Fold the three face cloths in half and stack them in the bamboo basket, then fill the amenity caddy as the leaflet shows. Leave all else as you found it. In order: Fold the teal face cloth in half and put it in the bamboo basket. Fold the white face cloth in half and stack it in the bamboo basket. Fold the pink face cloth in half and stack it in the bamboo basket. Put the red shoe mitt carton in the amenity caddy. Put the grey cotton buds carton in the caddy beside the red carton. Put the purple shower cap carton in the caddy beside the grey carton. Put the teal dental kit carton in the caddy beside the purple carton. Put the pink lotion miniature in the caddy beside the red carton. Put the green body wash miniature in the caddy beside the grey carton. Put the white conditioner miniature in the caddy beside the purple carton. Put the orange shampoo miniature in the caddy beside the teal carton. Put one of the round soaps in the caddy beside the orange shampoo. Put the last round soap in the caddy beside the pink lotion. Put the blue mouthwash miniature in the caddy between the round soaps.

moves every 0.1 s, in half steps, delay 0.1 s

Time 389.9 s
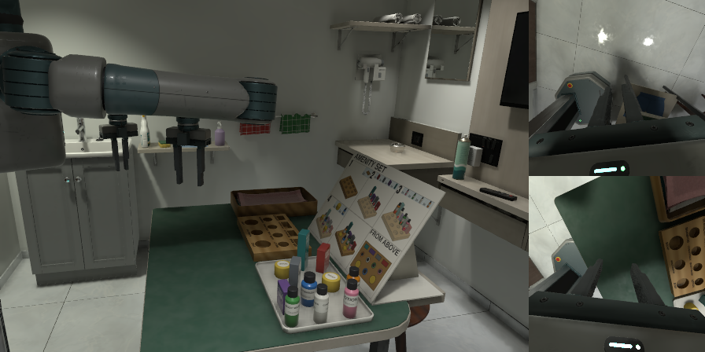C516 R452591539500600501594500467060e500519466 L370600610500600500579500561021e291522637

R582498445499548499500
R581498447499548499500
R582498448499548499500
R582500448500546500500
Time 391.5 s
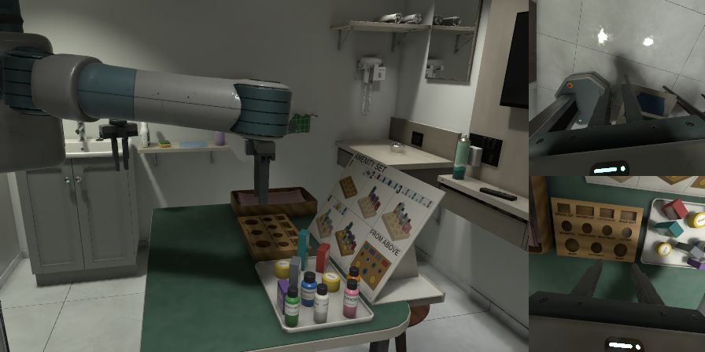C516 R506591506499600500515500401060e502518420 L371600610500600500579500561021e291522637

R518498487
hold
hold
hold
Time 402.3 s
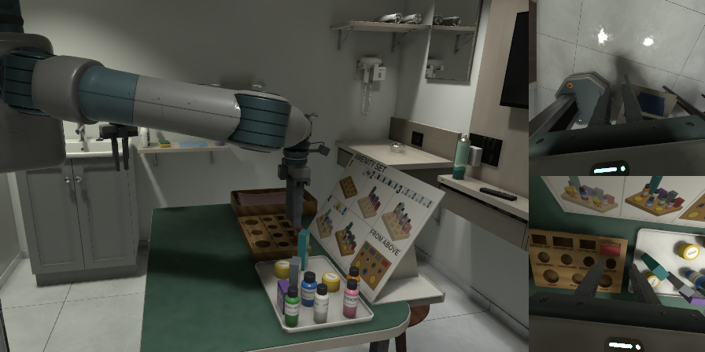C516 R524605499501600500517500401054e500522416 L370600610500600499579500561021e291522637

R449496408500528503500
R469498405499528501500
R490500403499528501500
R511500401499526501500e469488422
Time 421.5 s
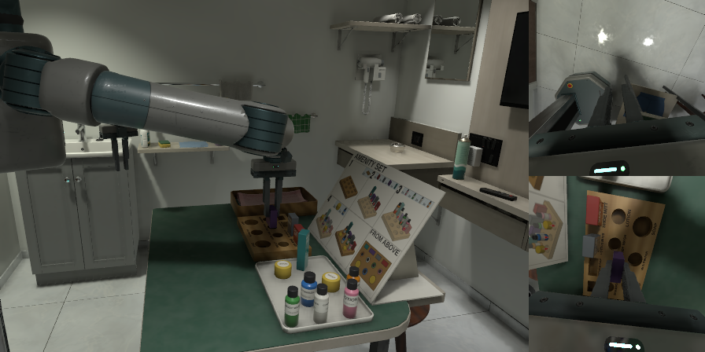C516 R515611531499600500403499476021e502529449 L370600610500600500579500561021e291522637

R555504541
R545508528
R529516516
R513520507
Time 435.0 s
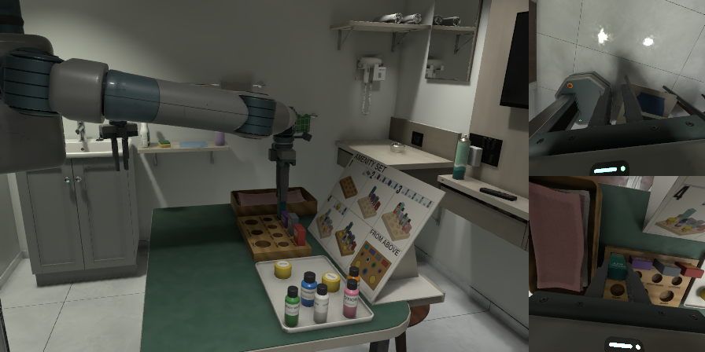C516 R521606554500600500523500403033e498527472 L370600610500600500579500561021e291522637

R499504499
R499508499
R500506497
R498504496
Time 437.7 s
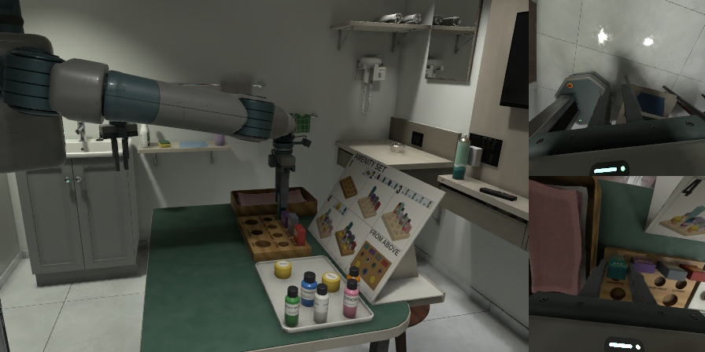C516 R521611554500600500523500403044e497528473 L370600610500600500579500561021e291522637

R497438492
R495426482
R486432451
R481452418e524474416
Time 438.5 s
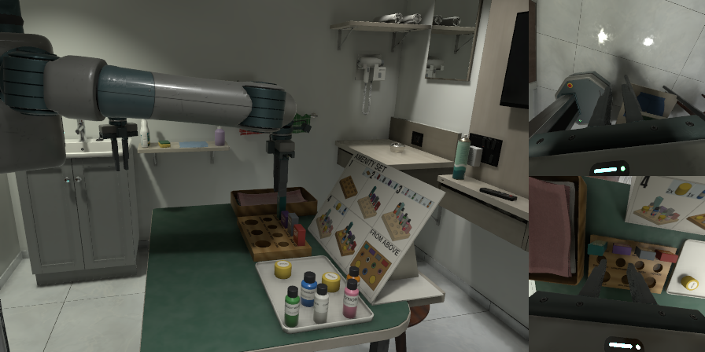C516 R520597535501600501524500403044e503520449 L370600610500600499579500561021e291522637

R525502380499492501500
R525500380499492501500
R525500380499492501500e494496401
R525502380499492501500e490494403
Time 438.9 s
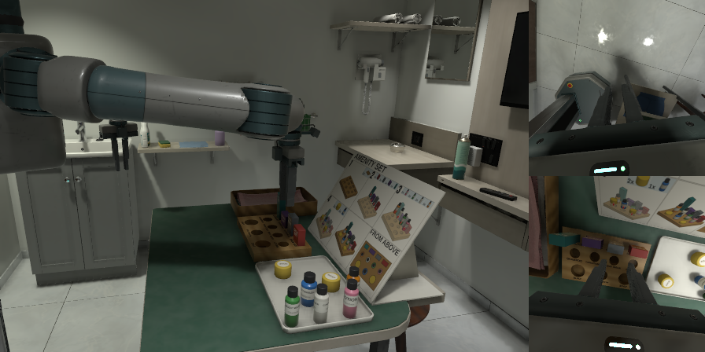C516 R524597515500600500529500404044e503520430 L370600610500600499579500561021e291522637

R525504380500492500500e487492406
R525504380500492500500
R525502383500492500500
R526502382500494500500
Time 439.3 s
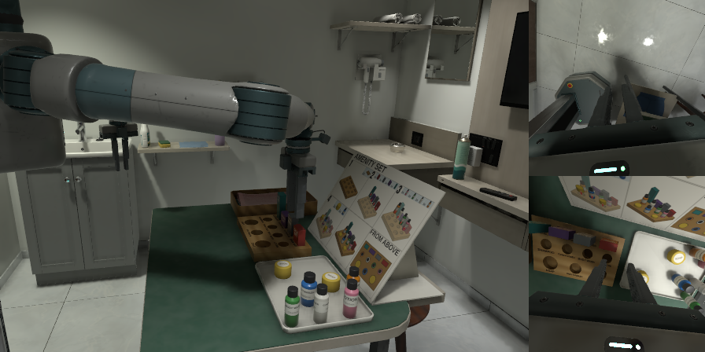C516 R529598494500600500534500406044e500519412 L371600610500600500579500561021e291522637

R528504383499494501500
R529504382499492501500
R528504383500492500500
R528504383500492500500e468492426
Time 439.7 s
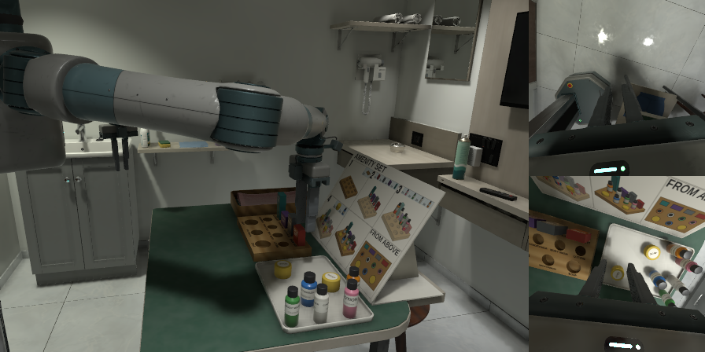C516 R534599474500600500538500408044e495518397 L371600610500600500579500561021e291522637

R531504383499492499500e468486432
R534504386499494499500
R539506389499494499500
R546510393500496500500
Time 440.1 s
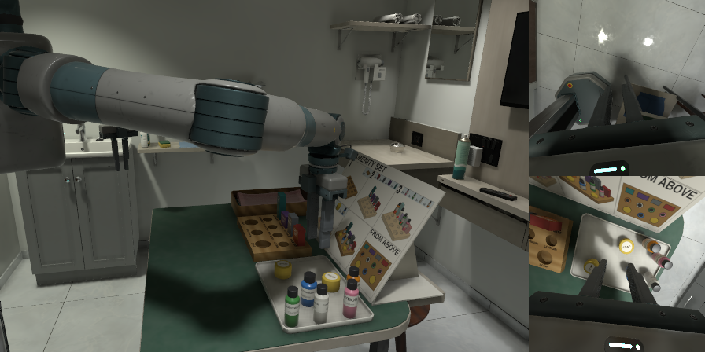C516 R539600454500600500542500409044e489517385 L371600609500600500579500561021e291522637

R554512394500496500500
R557520399500496500500
R547538418499494499500
R537558441
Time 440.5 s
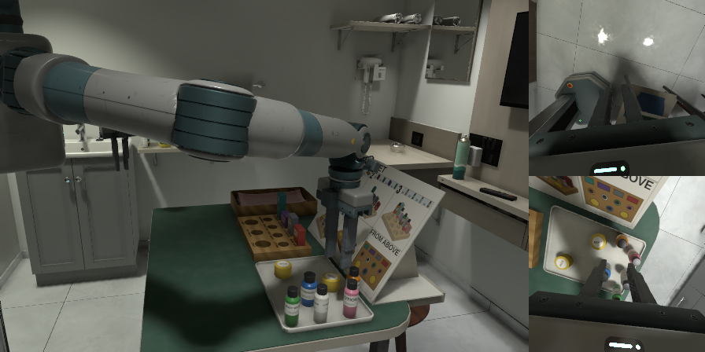C516 R549603436499600501545501410044e486518381 L371600609500600500579500561021e291522637

R520570467499496499500
R508570486
R500560497
R497546500e508512515
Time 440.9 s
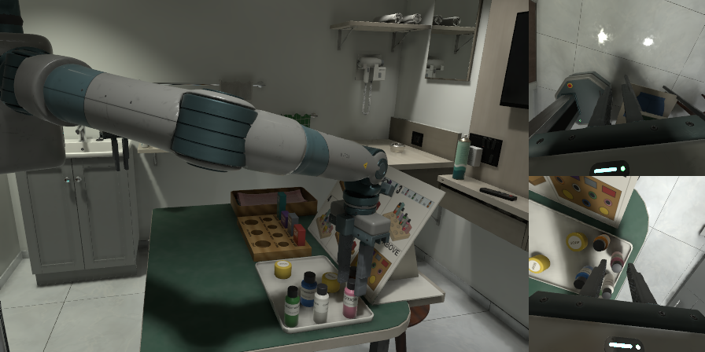C516 R553615431499600500547501412044e487522383 L371600609500600500579500561021e291522637

R499526499
hold
hold
hold
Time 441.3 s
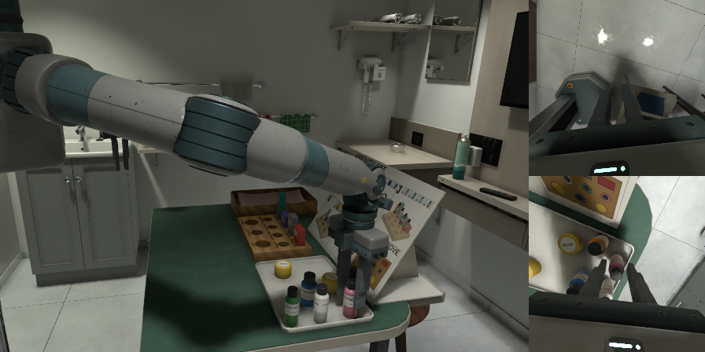C516 R553619431500600500547500411044e488522384 L371600609500600500579500561021e291522637

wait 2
R496498502
hold
R497498503
hold
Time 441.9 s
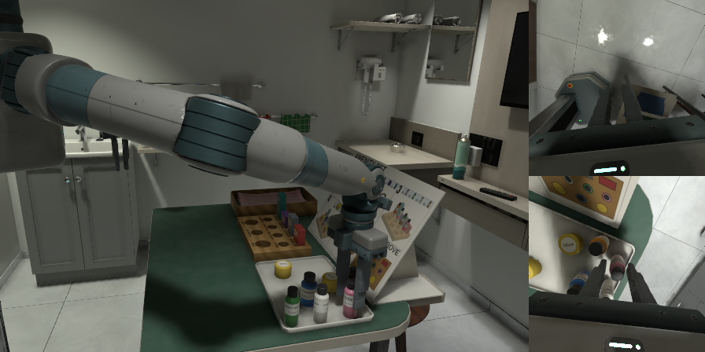C516 R552620431500600500547500411044e488522384 L371600609500600500579500561021e291522637

hold
R497496500500500500496
hold
R497496500500500500496
R499498499
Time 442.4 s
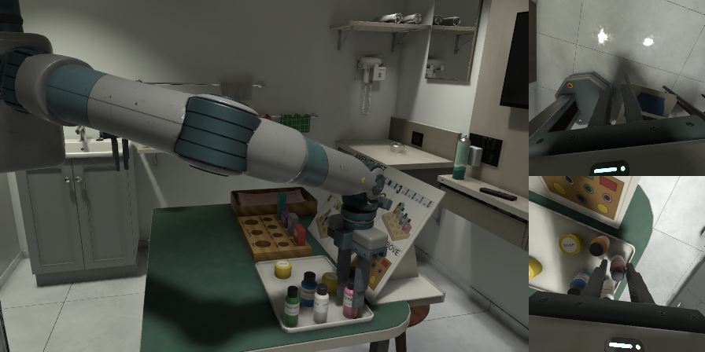C516 R552619431500600500547500411036e488522384 L371600609500600500579500561021e291522637

R499498499500500500496
hold
R497498500500500500496
hold
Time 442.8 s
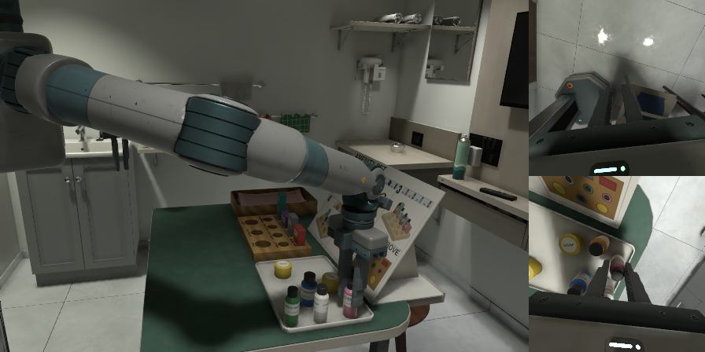C516 R552619431500600500546500411029e488522384 L371600609500600500579500561021e291522637

R497498500500500500496
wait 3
R497486500500502500500
R497472500501504499500
R492456503501510499500
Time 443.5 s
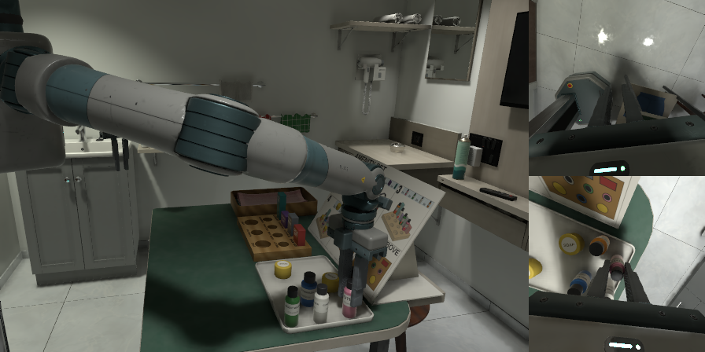C516 R552619431499600500546500411029e487522383 L371600609500600500579500561021e291522637

R483448506500516500500
R468450525500522500500
R457460545500526500500
R452476565500522500500
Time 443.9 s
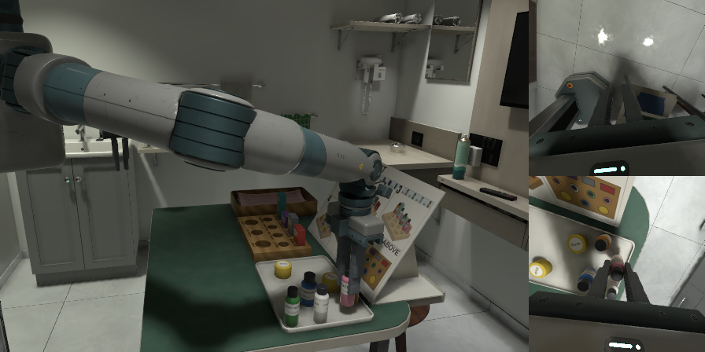C516 R549611434500600500537500407029e486519381 L371600609500600500579500561021e291522637

R457486575499516501500
R464492582500510503500
R470494584501508501500e527502545
R471496583500508500500
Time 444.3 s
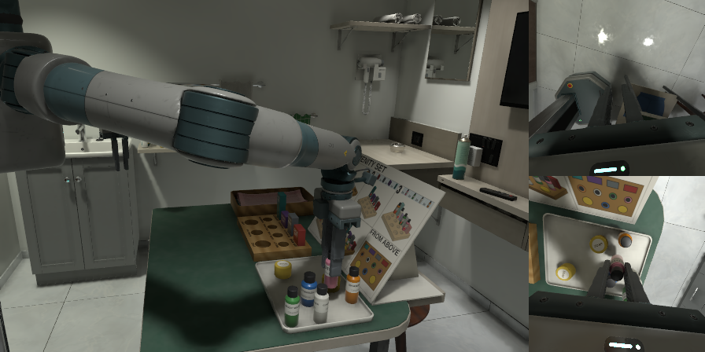C516 R542609446500600500528500404029e489520385 L371600610500600500579500561021e291522637

R470496584501508499500
R467498582
R464498582501504501500
R458498579501502501500
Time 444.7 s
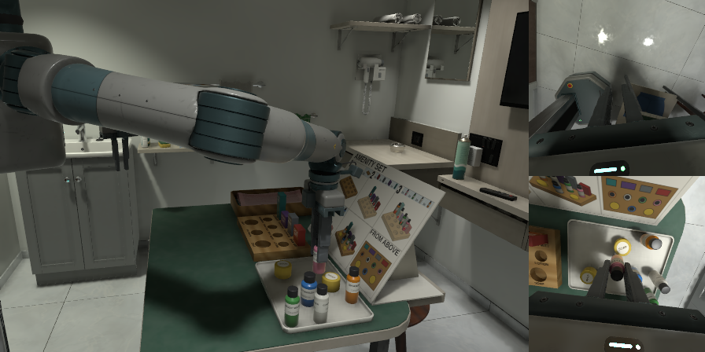C516 R538608461500600500524500403029e492521392 L371600610500600500579500561021e291522637

R456498576
R454498575e521502550
R454500575
R456500576
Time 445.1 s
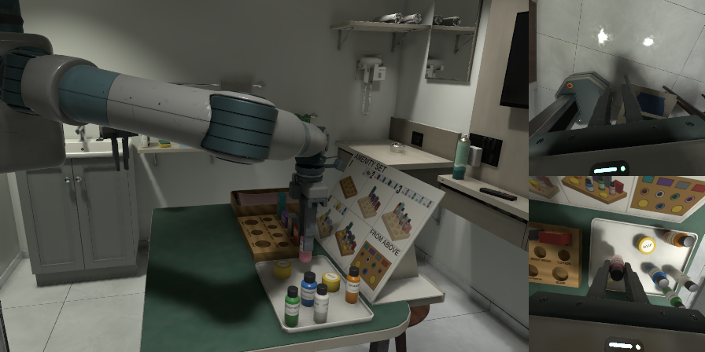C516 R530609474500600500523500403029e496521400 L371600610500600500579500561021e291522637

R458500579
R464502579
R470502582
R475502581
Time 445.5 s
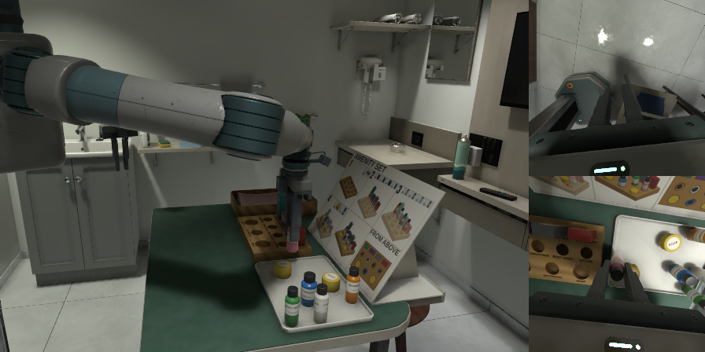C516 R524609488500600500523500403029e499523410 L371600610500600500579500561021e291522637

R480502580
R485508568
R489514553
R492520531
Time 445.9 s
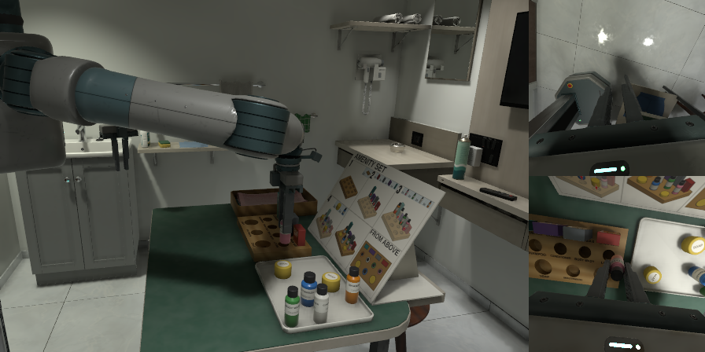C516 R521610502499600500523500403029e501526421 L371600610500600500579500561021e291522637

R496522513e502508521
hold
hold
R499500499
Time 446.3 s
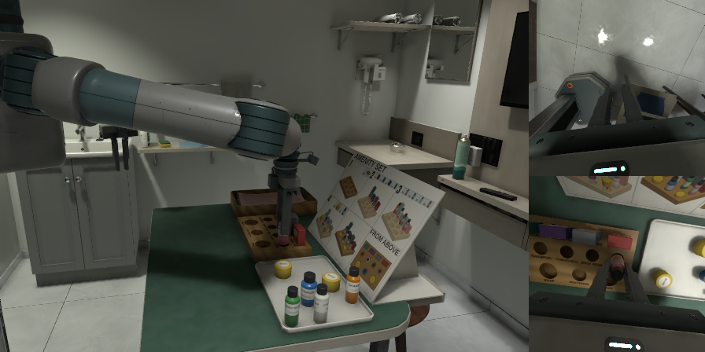C516 R520614505500600500523500403029e501527423 L371600610500600500579500561021e291522637

hold
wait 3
R500500497
hold
hold
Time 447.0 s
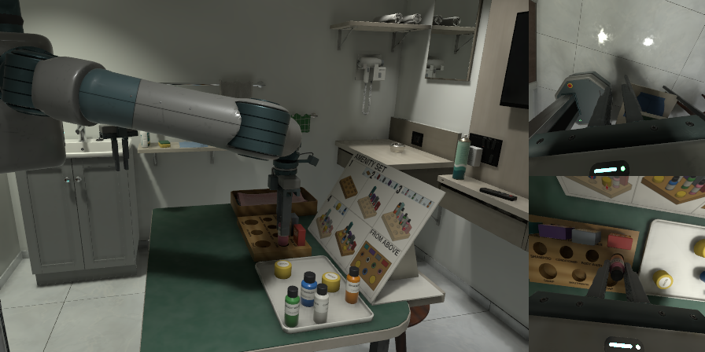C516 R520614504500600500523500403029e501527423 L371600610500600500579500561021e291522637

hold
R500498497
hold
R500502497
R498504496
R500506497
R499508499
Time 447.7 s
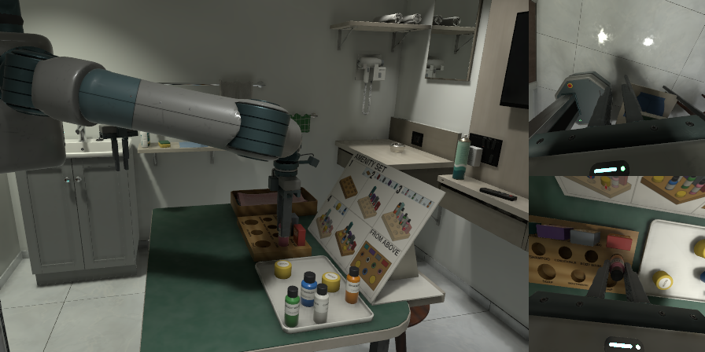C516 R520615504500600500523500403029e501527423 L371600610500600500579500561021e291522637

hold
R499502499
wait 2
R500504497
R499510499
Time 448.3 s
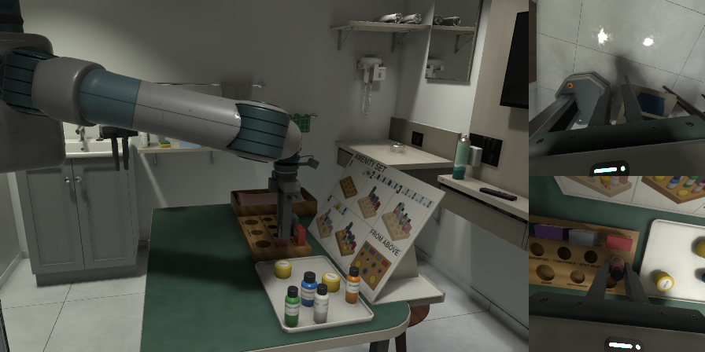C516 R520616504500600500523500403029e501528423 L371600610500600500579500561021e291522637

R499514499
R499514499
R499512499
R499508499
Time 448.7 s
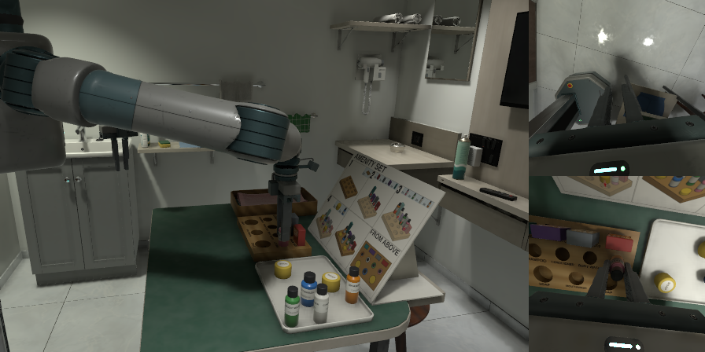C516 R521618504500600500523500403029e501529424 L371600610500600500579500561021e291522637

R499504499
hold
hold
R499504499500500500515
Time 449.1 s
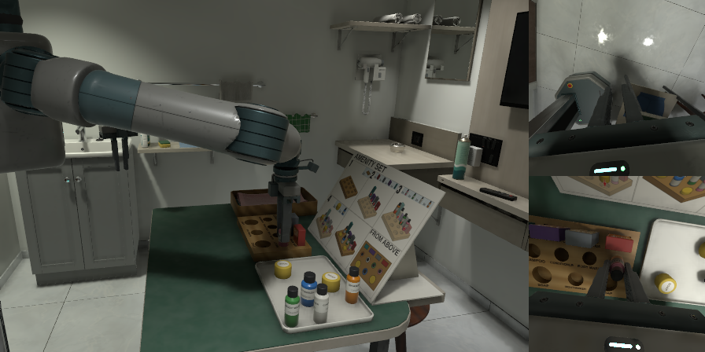C516 R521619504500600500523500403029e501529424 L370600610500600500579500561021e291522637

R499502499
R499498499
hold
hold
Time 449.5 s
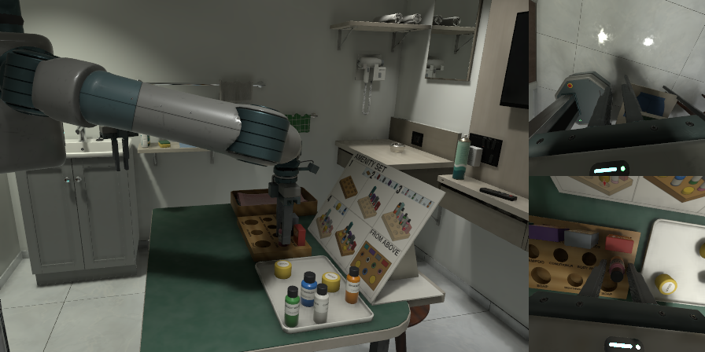C516 R521619504500600500523500403044e501529424 L371600610500600500579500561021e291522637

hold
hold
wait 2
R499482499
R497462497
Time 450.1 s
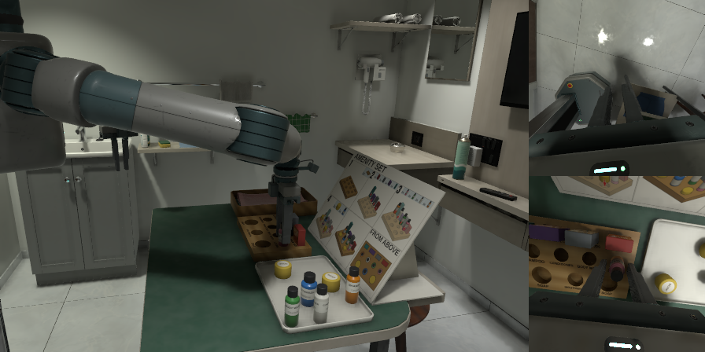C516 R520619504500600500523500403044e501529424 L371600610500600500579500561021e291522637

R498434496
R497420489
R487424458e499460460
R478444421
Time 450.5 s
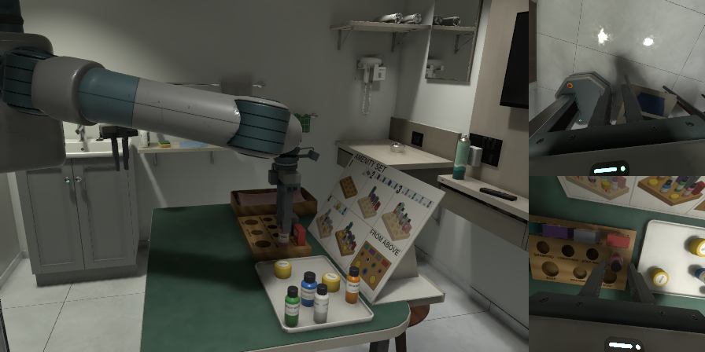C516 R520607502500600500523500403044e501524420 L371600610500600500579500561021e291522637

R476468389
R481486377
R486496374
R492500374
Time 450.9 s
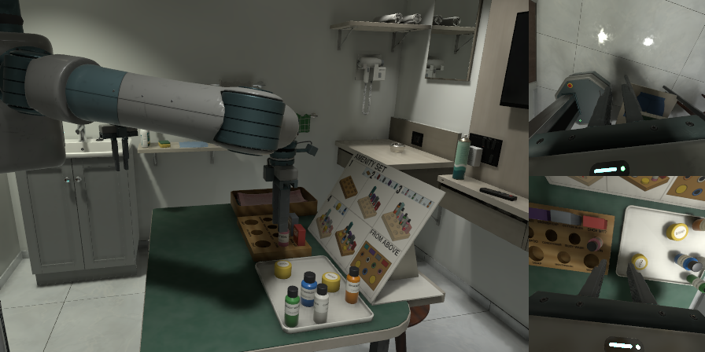C516 R516603483500600501523501403044e496520401 L370600609500600500579500561021e291522637

R495500374
R499500373
R501500371
R503500374
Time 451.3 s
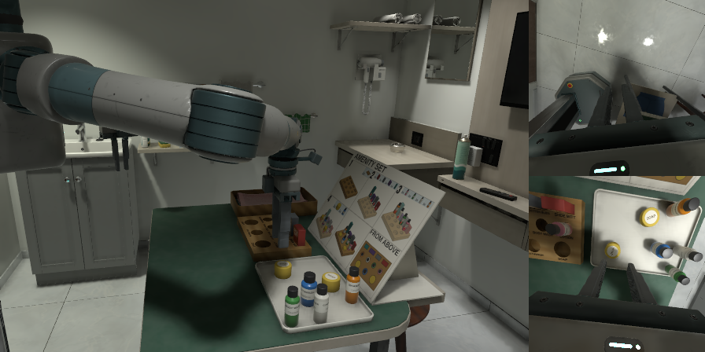C516 R516603461500600501523501403044e487518382 L371600610500600500579500561021e291522637

R506500374
R511500375
R513502375
R516506378
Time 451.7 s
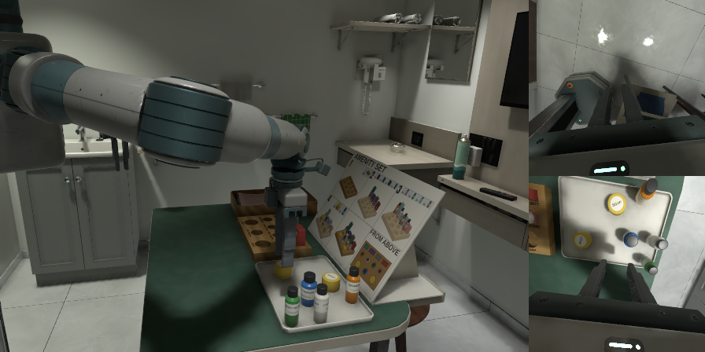C516 R518604440500600501523501403044e476516368 L371600609500600500579500561021e291522637

R515522393
R512540418
R507560449
R504568476
